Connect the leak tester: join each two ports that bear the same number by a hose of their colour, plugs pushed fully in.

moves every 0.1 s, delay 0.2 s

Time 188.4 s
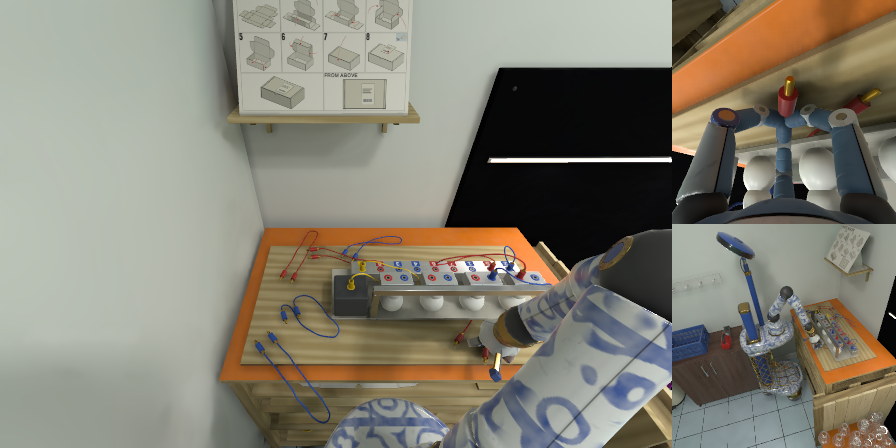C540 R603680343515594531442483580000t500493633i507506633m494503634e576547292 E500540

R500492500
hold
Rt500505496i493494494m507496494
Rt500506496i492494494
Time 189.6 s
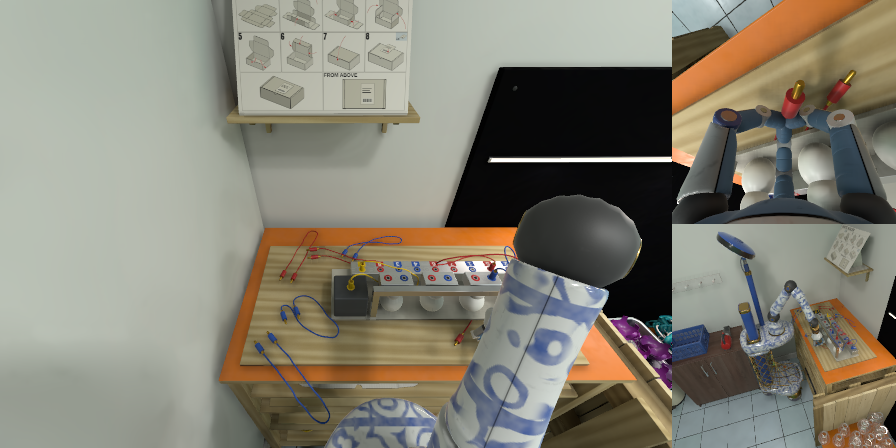C540 R601673342502600507446495584000t500495632i505505633m495503634e558548306 E500540

R492486490484504509500i471481462
R491486490486504508500
R490485490488504507500t500523477
R490485490490505506500
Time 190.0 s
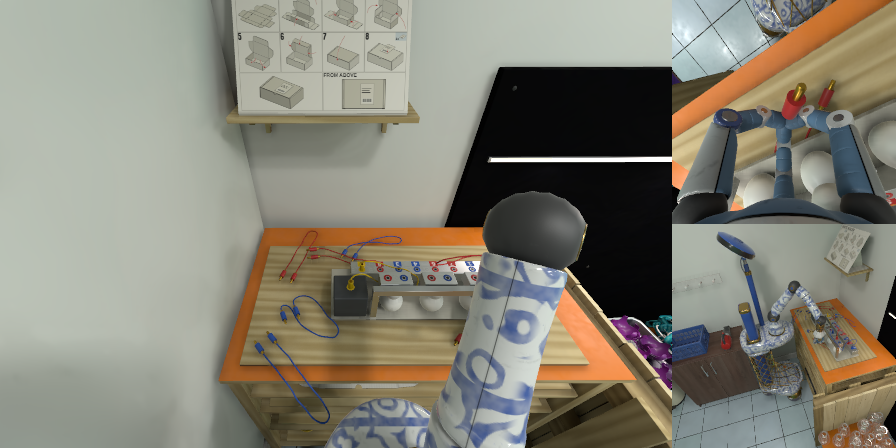C540 R599667339489598484450508586000t500495632i504505633m494503634e556552312 E500540

R489485491491506506500m531482460
R488485492492506506500
R487485492493505505500i471480461
R486484492494506505500
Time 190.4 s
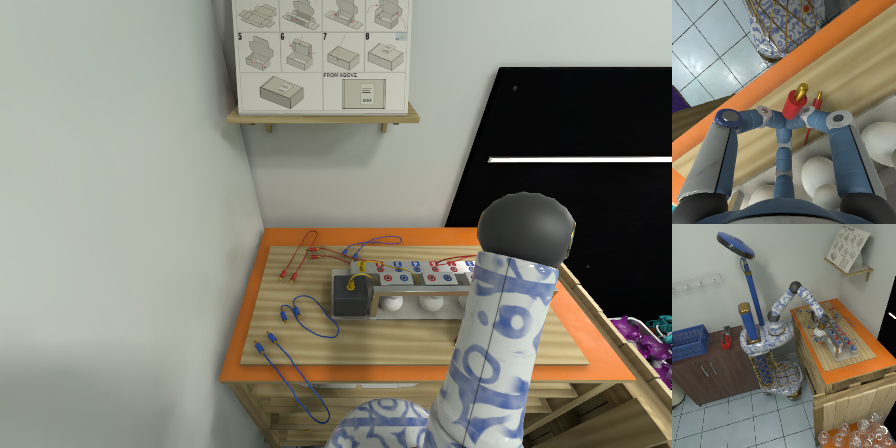C540 R595662337480594473456516588000t500496633i504506634m494504634e556553314 E500540

R485483493495506505500t500523476
R485483494496506504500m531482459
R484483494496507504500
R483482494496507504500
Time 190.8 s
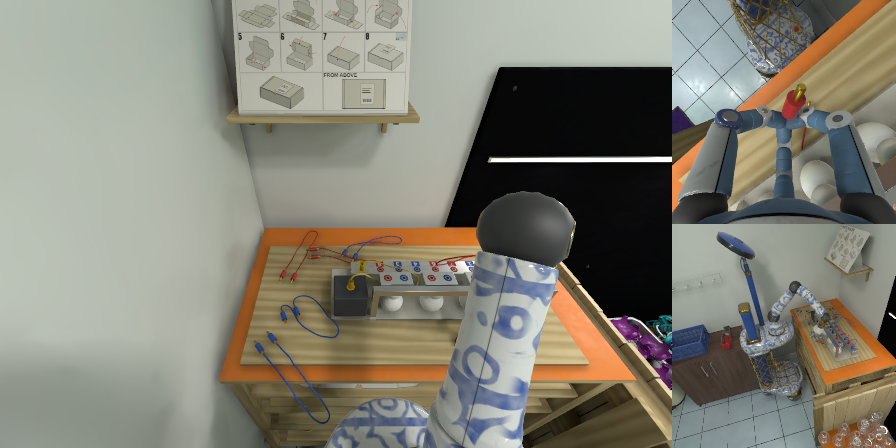C540 R591656335472591469463520591000t500496633i504506634m494504634e555552313 E500540

R483482494497507503500
R482481494497507503500
R482480495496506504500
R481480495496506504500
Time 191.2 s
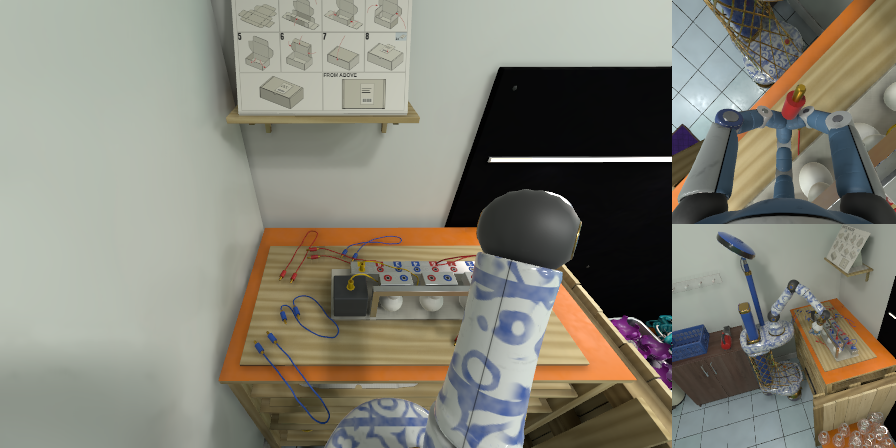C540 R585649334466588468472523593000t500496633i504506634m494504634e553549310 E500540

R480479495497507504500
R478477495498507503500
R477476496498506503500i471479460
R477476496498506503500
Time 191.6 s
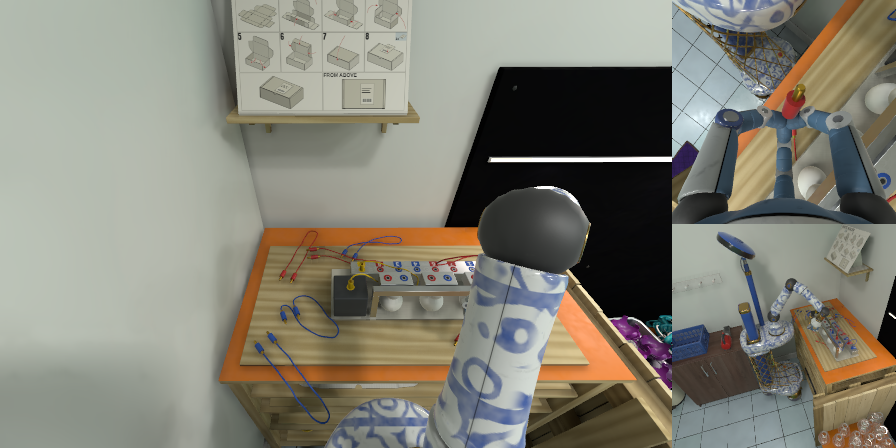C540 R578641333459586468480525595000t500496633i504507634m494504634e551546306 E500540

R477475496498506503500t500523476
R476474497498506503500
R474474497498506503500
R473475497499506503500
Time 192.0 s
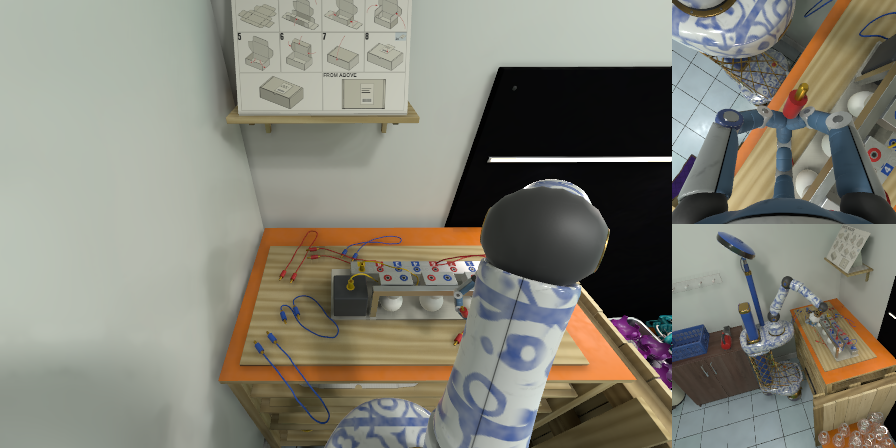C540 R569632333454584470488527595000t500496633i504507634m494504634e548542299 E500540

R472475497499506503500m532481459
R471475497499506502500t500524475
R470475498499506502500
R474479497500505502500
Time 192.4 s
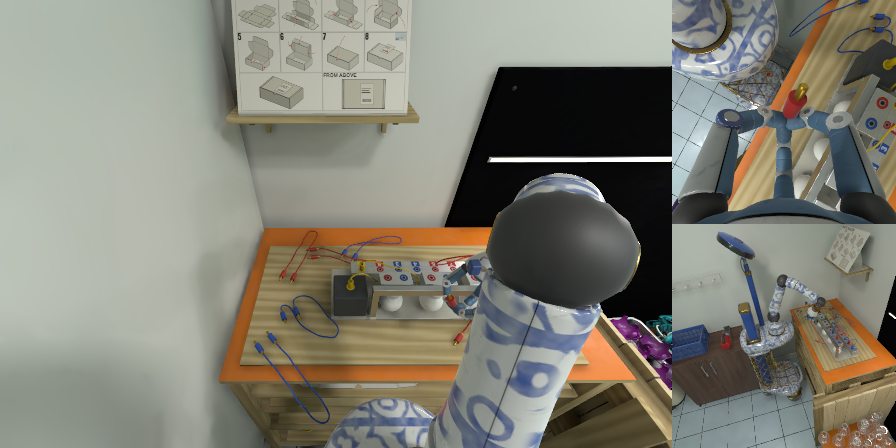C540 R560623333450582473496528596000t500496634i503507634m494504634e545538291 E500540

R480484497500504501500i471478459
R487489498
hold
hold
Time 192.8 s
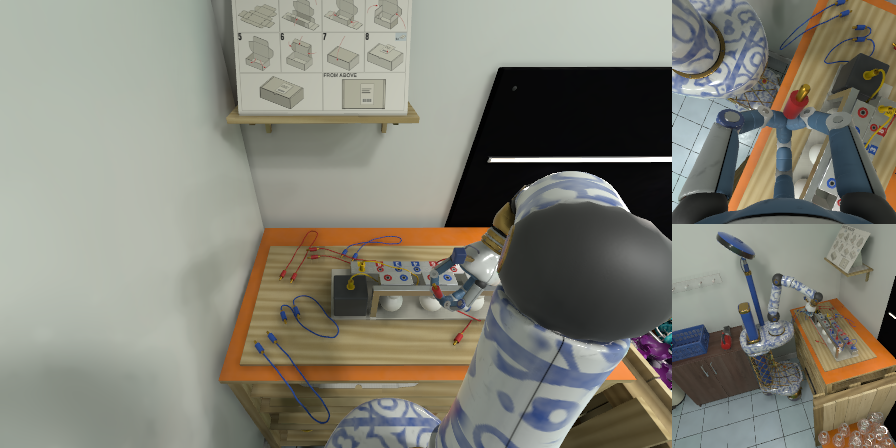C540 R553618333448582476501528596000t500496634i503508634m494504634e543536285 E500540

hold
R495497498500500501500
hold
R496496498
